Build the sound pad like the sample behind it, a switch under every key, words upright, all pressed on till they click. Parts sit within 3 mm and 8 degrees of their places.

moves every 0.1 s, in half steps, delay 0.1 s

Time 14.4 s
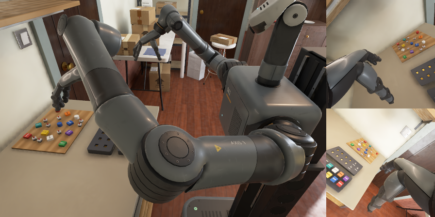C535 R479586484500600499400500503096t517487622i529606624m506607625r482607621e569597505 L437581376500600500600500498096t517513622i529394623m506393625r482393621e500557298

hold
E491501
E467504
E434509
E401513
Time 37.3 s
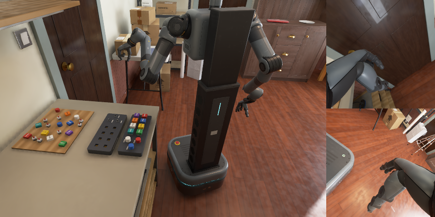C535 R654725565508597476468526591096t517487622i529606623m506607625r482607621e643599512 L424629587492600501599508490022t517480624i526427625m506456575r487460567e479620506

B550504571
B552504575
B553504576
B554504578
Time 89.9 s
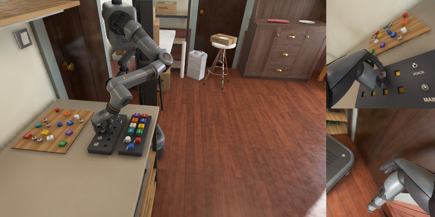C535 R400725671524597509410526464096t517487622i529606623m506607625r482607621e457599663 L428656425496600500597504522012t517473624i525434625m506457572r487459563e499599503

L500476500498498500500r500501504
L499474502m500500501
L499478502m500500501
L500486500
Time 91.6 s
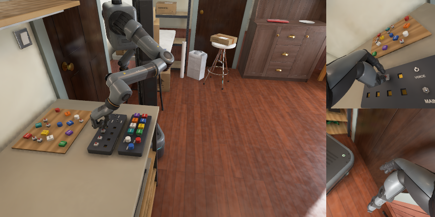C535 R400725671524597509410526464096t517487622i529606623m506607625r482607621e457599663 L428651425496600499597504523000t517463623i524446624m506456574r487460566e500598504

L500516498t500501501i500498501m500500501r500500501
L500518498i500498500
L500520500
L502520500i500499500
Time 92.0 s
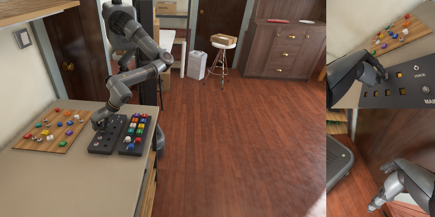C535 R400725671524597509410526464096t517487622i529606623m506607625r482607621e457599663 L428654425496600499597504524000t517464624i524445625m506456574r487460567e500599504

L504526501
L505534503
L504534501t501498500i500501500
L504536501
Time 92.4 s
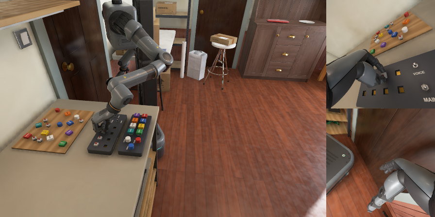C535 R400725672524597509410526464096t517487622i529606623m506607625r482607621e457599663 L428656425495600498597505524002t515467624i525440626m506456575r487460567e499600504

L502534501t503496499i500504499
L502536501t503496499
L500528500t504495499i500506498
L498510500i499507498
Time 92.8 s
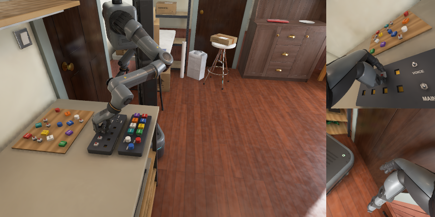C535 R400725672524597509410526464096t517487622i529606623m506607625r482607621e457599663 L428656425496600498597505524002t515466624i525440626m506456575r487460567e499600504

L496494499t504496500
L496486499t503494499i500508498m500500499r500500498
L496484501t501494498m500500497r500500497
L497488503t500494498
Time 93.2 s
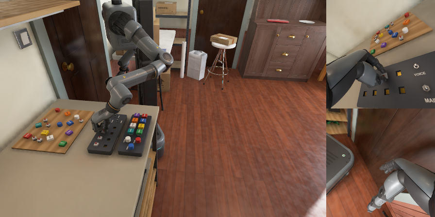C535 R400725671524597509410526464096t517487622i529606623m506607625r482607621e458599663 L428654425496600499597504524000t516466624i524443625m506456574r487460565e500599504

Li500504499m500500497r500500497
Lm500500498r500499498
Lt502496499i500505498m500500498
hold
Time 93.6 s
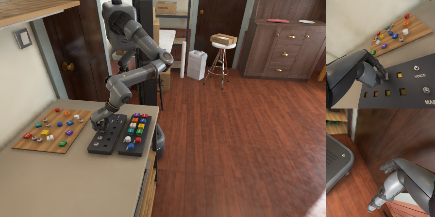C535 R400725671524597509410526464096t517487622i529606623m506607625r482607621e458599663 L427653425496600499597504524000t516463623i524446625m506456570r487459562e500599504

Lt501498500i500502499
Lt500499500i500500501
Lt499500500i500499501m500500501
Lt499502500i500498500
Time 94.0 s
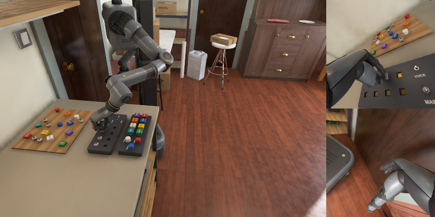C535 R400725671524597509410526464096t517487622i529606623m506607625r482607621e458599663 L427653425496600499597504524000t516463623i524445625m506456570r487459562e500599504

Lt500503500i500497500
Lt500503500i500497500
Lt501506500i501492500m500500501r500500501
Lt501509500i501491500m500500502r500501503
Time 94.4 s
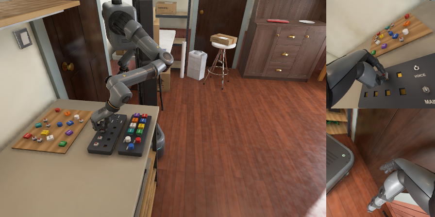C535 R400725671524597509410526464096t517487622i529606623m506607625r482607621e458599663 L428653425496600499597504524001t516467623i525442625m506456571r487459562e500599504

Lt501507500m500500503
Lm500500503r500501503
Lr500500502
hold
Lm500500501
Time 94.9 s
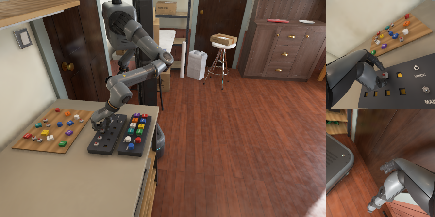C535 R400725671524597509410526464096t517487622i529606623m506607625r482607621e457599663 L428653425496600499597504524012t517473623i525434625m506456574r487460566e500599504

L500496500
L500490500
L500486500
L500484500
hold
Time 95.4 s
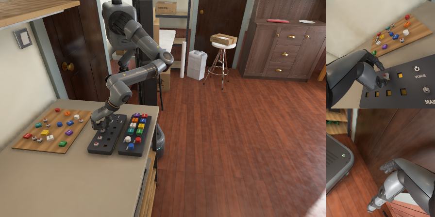C535 R400725671524597509410526464096t517487622i529606623m506607625r482607621e458599663 L428651425496600499597504524012t517474623i525434625m506456575r487460566e500598504

hold
hold
L498496499503502495500
L496492499508504492500
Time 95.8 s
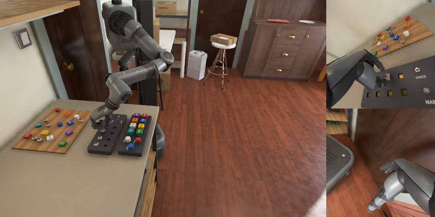C535 R400725671524597509410526464096t517487622i529606623m506607625r482607621e457599663 L428650425496600500597504524012t517474623i525434625m506456575r487460566e500597503

L493496496515506486500
L492502494519508483500
L493504496513506487500
L495504497508504490500
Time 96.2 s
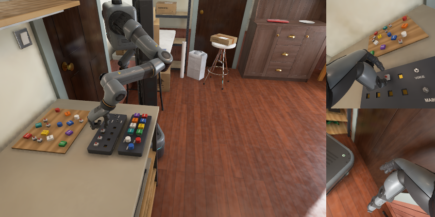C535 R400725671524597509410526464096t517487622i529606623m506607625r482607621e458599663 L426650425506599510598492519012t517474623i525434625m506456575r487460566e497594494

hold
hold
hold
hold
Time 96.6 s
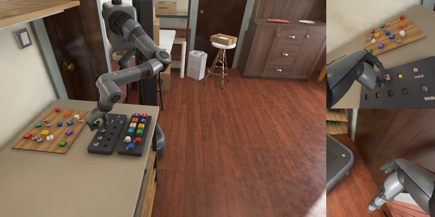C535 R400725671524597509410526464096t517487622i529606623m506607625r482607621e458599663 L426650425510599512598488517012t517474623i525434625m506456575r487460566e496594492

L502510501
L503518503
L503522505
L501520504
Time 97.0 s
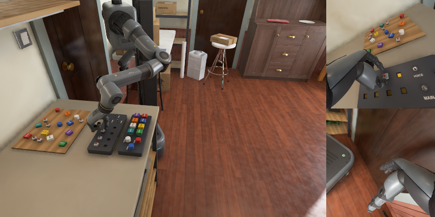C535 R400725671524597509410526464096t517487622i529606623m506607625r482607621e457599663 L427653425510599512598488517012t517474623i525434625m506456575r487460566e496595493

L500516502
L500510500
L500506500
hold
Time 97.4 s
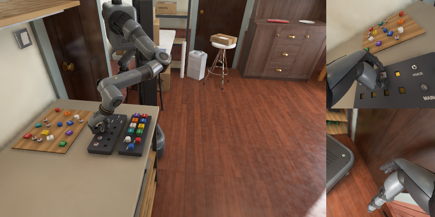C535 R400725671524597509410526464096t517487622i529606623m506607625r482607621e457599663 L427656425510599512598488517012t517474623i525434625m506456575r487460566e496595493

hold
Lt500498501i500503500
Lt500493501i499505500
Lt500491500
Lt500494500i499506500
Lt500498499i500502499
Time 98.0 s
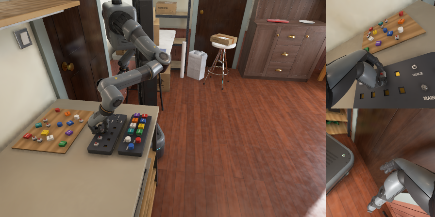C535 R400725671524597509410526464096t517487622i529606623m506607625r482607621e457599663 L427656425510599512598488517005t517468624i525438625m506456575r487460566e496595493

Lt501496498i500506498m500500499
Lt501491497i499509497m500500497r500500497
Lt501489497i499510497
Lm500500497
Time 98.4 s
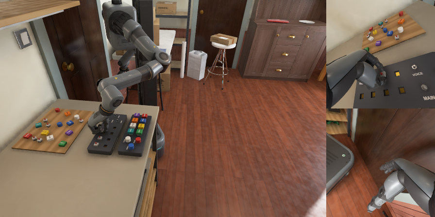C535 R400725671524597509410526464096t517487622i529606623m506607625r482607621e457599663 L427656425510599512598488517003t516468623i525440625m506456573r487460565e496595493

L500494500t502489497m500500497r500500497
L500488500t503490497m500500497
L500484500499500502500m500500497r500500497
L500482502495500503500
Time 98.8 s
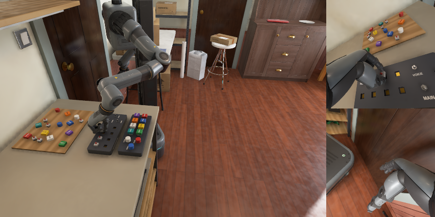C535 R400725671524597509410526464096t517487622i529606623m506607625r482607621e458599663 L427654425510599512598488517003t515467623i525440625m506456570r487460562e496595494

L503486503490500509500i499510496m500500497r500500497
L503490505484500512500
L503494503484500512500
L502498501490500509500m500500497r500499498
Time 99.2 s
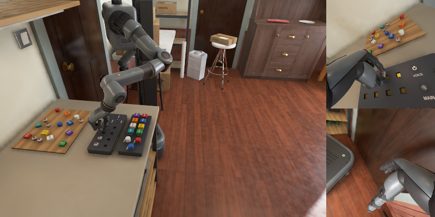C535 R400725671524597509410526464096t517487622i529606623m506607625r482607621e458599663 L427651426503600503598497518003t515467623i525440624m506456567r487460559e499596500

hold
L500500500498500500500
Lt504490498m500499499r500498499
hold
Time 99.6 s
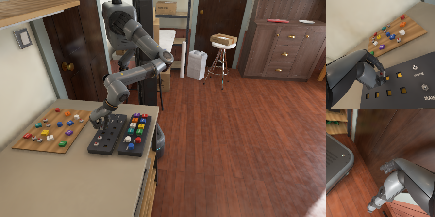C535 R400725671524597509410526464096t517487622i529606623m506607625r482607621e457599663 L427651426500600500598500518003t515467623i525440624m506456564r487459557e500597501

L500500500500500502500
L502504500501498506500
L504510499500496510500
L504512499501496512500
